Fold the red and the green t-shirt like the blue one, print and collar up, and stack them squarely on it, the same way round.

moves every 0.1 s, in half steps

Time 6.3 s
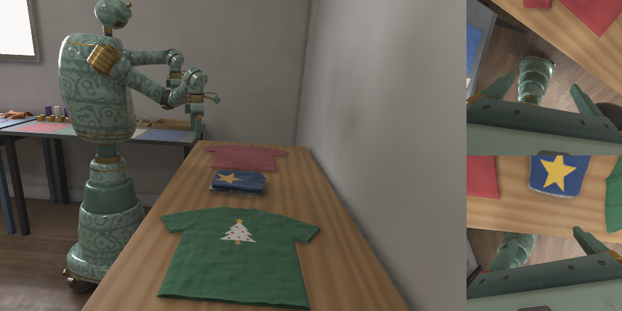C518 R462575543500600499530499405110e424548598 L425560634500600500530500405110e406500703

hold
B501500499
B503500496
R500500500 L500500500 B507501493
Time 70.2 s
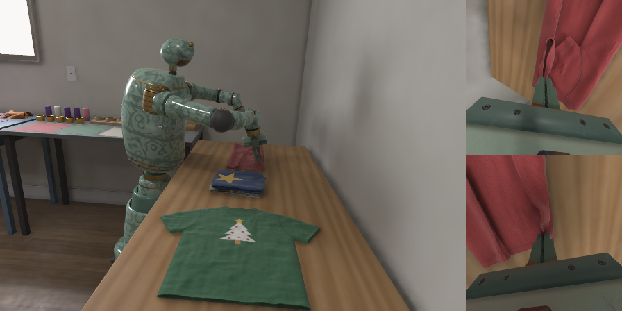C518 R534617596524597499597476495003e490557532 L525603671549587498413549504002e475557741

R484508500499500493500 L460532502499500493500
R487510500499500493500 L463534502499500493500
R487510500501500494500 L464536501499500493500
R487510500501500494500 L468536503499500493500
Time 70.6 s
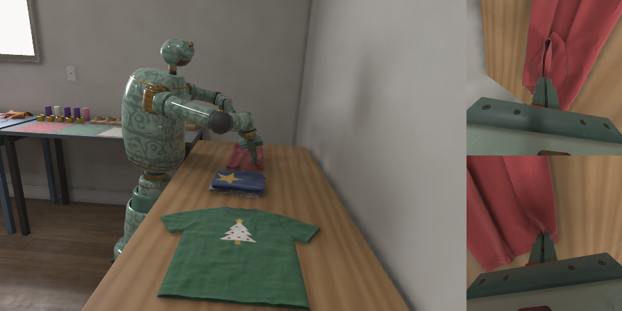C518 R531619596529596499596471495003e489558530 L517610672553584497416554504002e470562744

R490510500499500493500 L473536502499500493500
R493510501498500494500 L477536501499500493500
R493510501499500496500 L482534500501500494500
R493508501499500496500 L486530501501500494500e493512501
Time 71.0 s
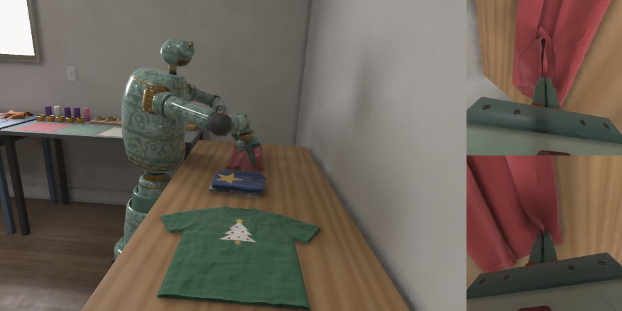C518 R529621596533594498594467495003e488560529 L512618672558582497418558504002e467567745

R496504498500500497500 L490518500
hold
hold
R498500501
hold
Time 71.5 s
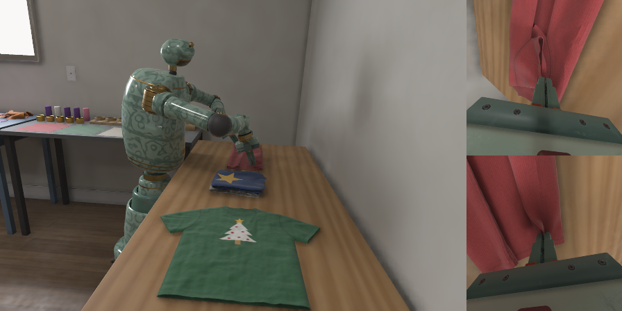C518 R529622596534594498594466495003e488560529 L511621672559581497419559504002e466567745

hold
R500498500500500500510 L500498500500500500510
R499498498500500500506 L497500500500500500507
R498498494500500500514 L496500501500500503508
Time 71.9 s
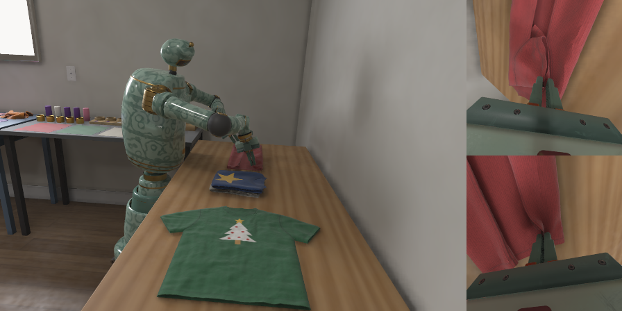C518 R529622596534594498594466495003e488560529 L510621672558581497419558504008e466567745

L496502501
R498498494500500500515 L494500499500500503500
R495496497 L490496500499500506500
R493492498500500503500 L490490500502500509500
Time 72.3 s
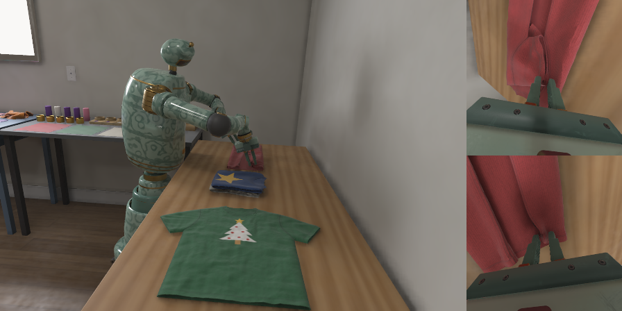C518 R528622595533594498594467496018e487560528 L509621672555583497417555504014e466567745

R492490499501500504500 L488490502502500512500
R492490499501500504500 L487490500500500513500
R491490502499500506500 L487490500502500512500
R491488502 L490488500500500510500
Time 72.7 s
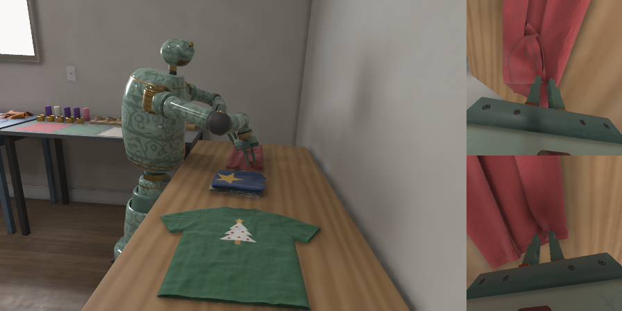C518 R526620595530595498595470496018e488558528 L507618672548588498412548504014e468564745

R491490502501500504500 L490488500500500510500
R490490500501500504504 L488490502500500513503
R491484502501500507500 L493486501500500513500
R491478502499500508500 L493484501501500514500
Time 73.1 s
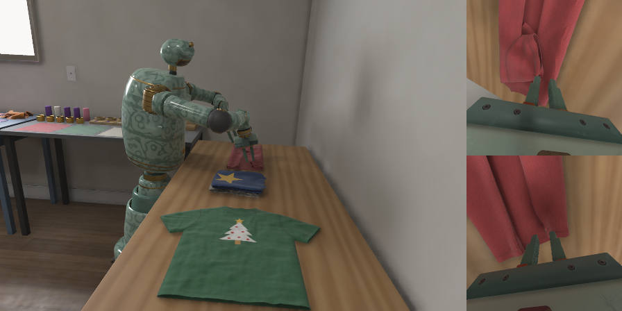C518 R524617595526597499597474495022e488556528 L505616672540592498408540504017e469562745

R491476502499500508500 L494482499501500514500
R491476502500500510504 L494480499500500513504
R493476504500500510500 L494482499500500513500
R493478504502500509500 L496482501502500512500
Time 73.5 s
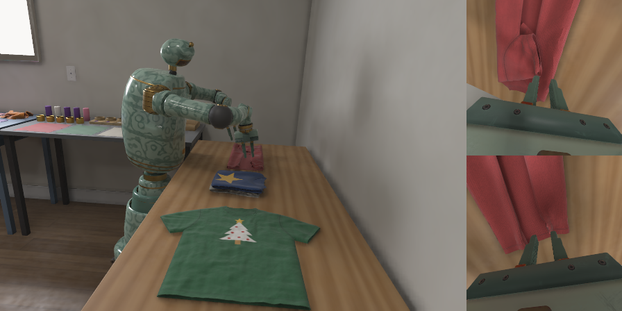C518 R523612596519598499598481496026e489552528 L504612672530595498405530504021e471558744

R496486501 L497488500502500509500
hold
hold
hold
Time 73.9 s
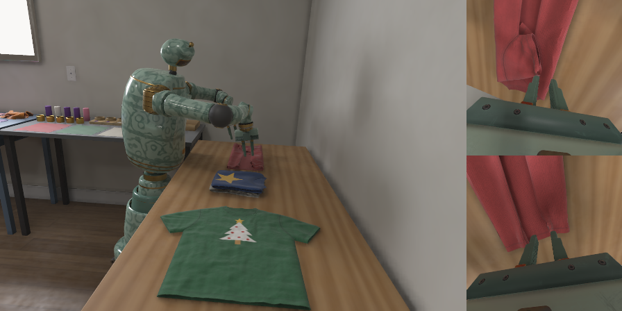C518 R522611596518598500598482495026e489551528 L504611672527596499404527504021e472557744

B500501505
B500503519
B499507537
L498500504 B498510550
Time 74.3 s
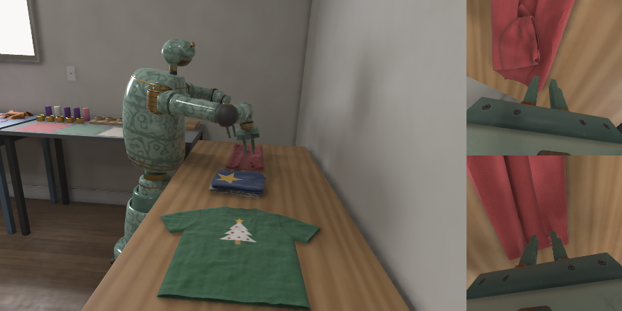C518 R524611607518598501598482503026e494551535 L500611682527596501404527497021e465557749

B498511557
B498510555
B498508545
B499505527
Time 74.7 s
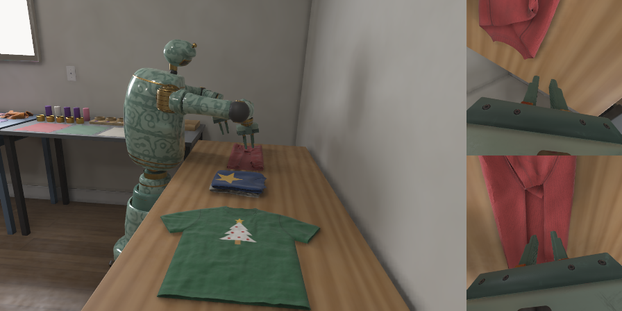C518 R524611631517598503597482518026e506551556 L489611701527596505405528483021e443557762

R499498498500500500500
hold
R500500497
hold
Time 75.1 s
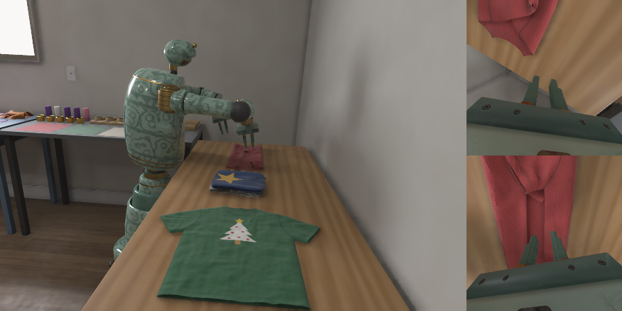C518 R524611631517598503597483518026e507551558 L488611701527596505406528482021e441557763

hold
hold
hold
R492496512501512502500 L520496496503514503500
R486492524503526500500 L542494494504528505503
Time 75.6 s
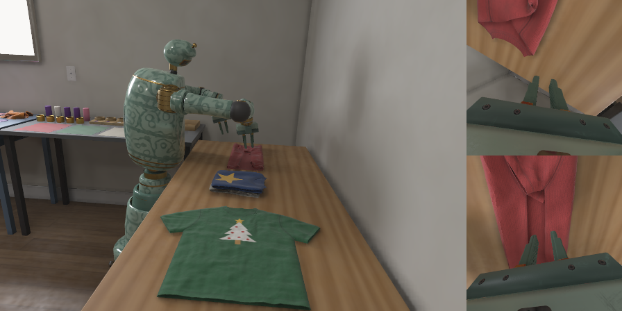C518 R523610632517599503597483515026e507551559 L490611701526596505405527486021e442557763

R484492528503530500500 L550494495504532507500
R484492528504530502500 L550492495504534507500
R483492530504530502500 L549492493504534505500
R483492530504530502500 L549492493504532505500
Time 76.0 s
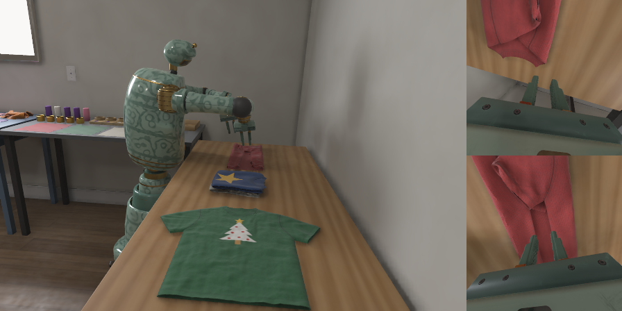C518 R520609639517599502598484492026e509548566 L501609700522598501403522512024e448557759

R484492528503530500500 L547494495505532506500
R484492528503530500500 L549492493505534506500
R484492528504530502500 L549492493504534505500
R484492528504530502503 L550492495504532505503
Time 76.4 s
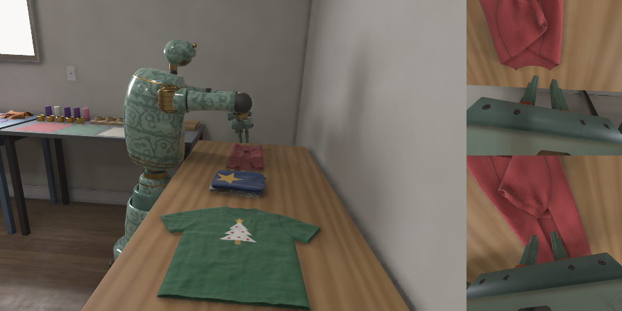C518 R517607645516599501594485469026e509544573 L512608699517599500408516536024e456557754

R483492527504530502500 L549492493505532506500
R483492527504530502500 L549492493505532506500
R484492528504530502500 L549492493504534505500
R483492530504530502500 L547492495502532506500
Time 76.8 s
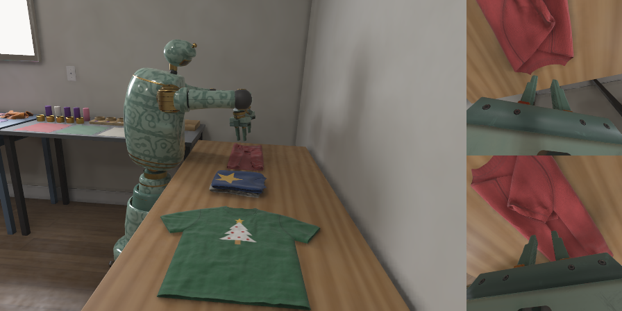C518 R513606651515599500584487447029e509541580 L523607698511599499419509558027e464557747

R483490530503530500500 L550494495504532505500
R484492528504528502500 L547494495504532505500
R489500530504526502500 L533500493504528502500
R492506535503526500500 L516506492503524500500
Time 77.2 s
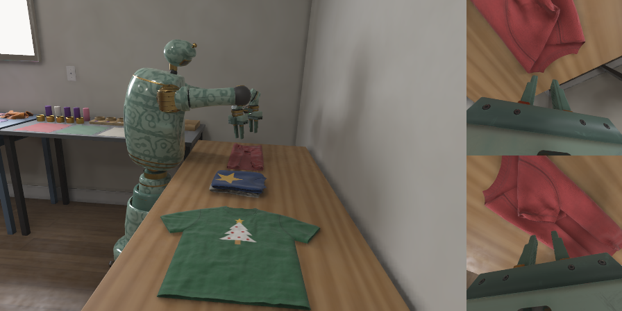C518 R511605658514599500571490430029e508538587 L533606697506600500435504576027e471558739

R492510535501526502500 L508510494501524502500
R492510535504524502500 L508510494501524502500
R494510536504524502500 L508510491500522500500
R495510535503526500500 L508510491500522500500
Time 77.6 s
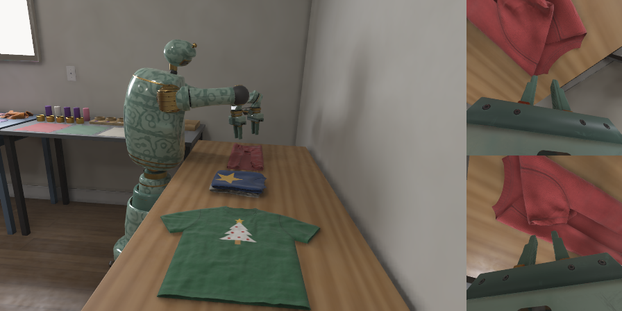C518 R509607666512599499556492418029e506539596 L535609695505600499449503586027e472560736

R494510534503526500500 L508510494501522502500
R494510534504524502500 L509510492501522502500
R494510534504524502500 L509510492503522500500
R494510536503524500500 L508510494503522500503
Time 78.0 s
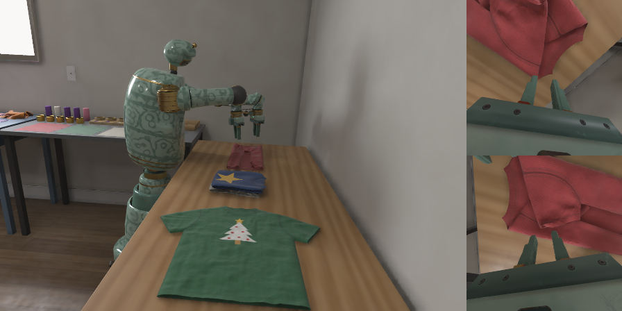C518 R508610673511599499539494408029e503540603 L537611693503600499465502594027e474562733

R494510536503524500500 L508510494500524500500
R492510535504526499500 L509510492500524500500
R492510535506526501500 L508510491501522502500
R494510534504524502500 L508510491501522502500
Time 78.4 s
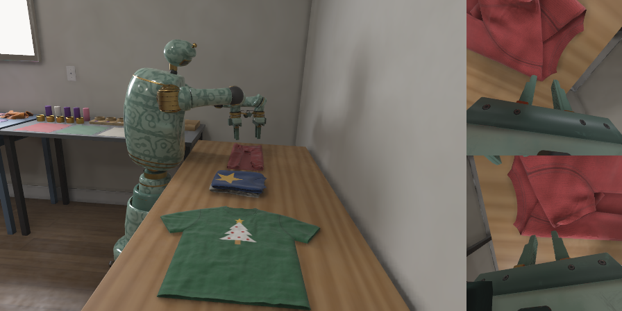C518 R507613681510599499521497402029e500541611 L539614692502600499482501598030e476563729

R495510535503524500500 L509510492501522502500
R494510536503524500500 L509510492501522502500
R492508535503524500500 L508510491501522502500
R494508531503524500500 L506508492500522500500
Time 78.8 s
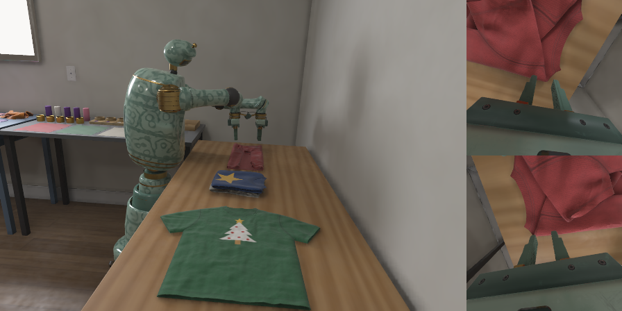C518 R505615689509600499502499400029e495544619 L541616690500600500499500600030e477565725

R497506518503514500500 L505504496500514500500
R498502507503504500500
hold
hold
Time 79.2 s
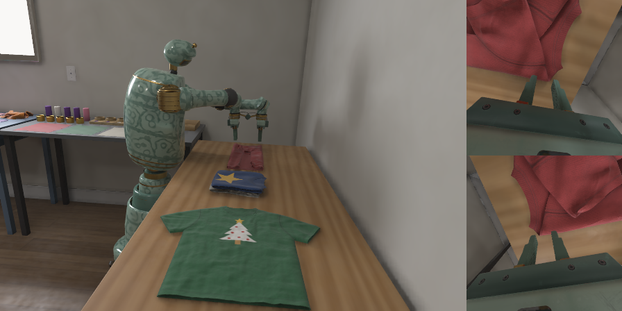C518 R505616691509600500495500400029e493545621 L542617690500600500505500600030e478565724

hold
Le502480509
L499500498e505460512
Le506452511
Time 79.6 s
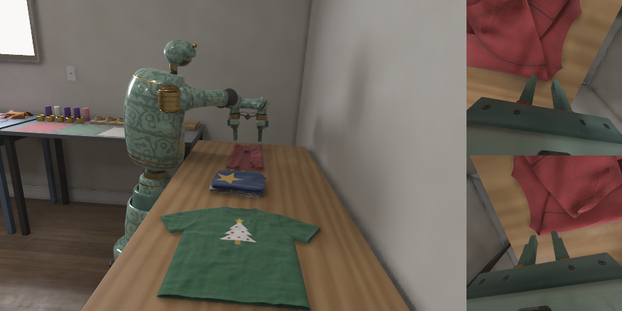C518 R505616691509600500496500400029e494545621 L542617690500600500505500600030e478561725

L497498500e506452508
L497500500e505454503
Le506454501
L497498497e506454495
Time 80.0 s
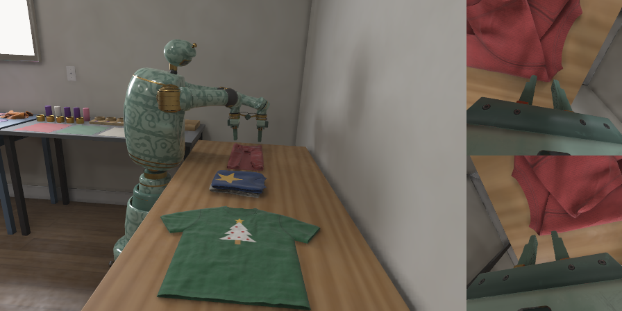C518 R505616691509600500496500400029e494545621 L542617690500600500505500600030e479551726

R500500500 L497500497e505460493
R502508499 L499508498e505482493
R502518499500500503500 L502520499e504504492
R503524497 L503526497
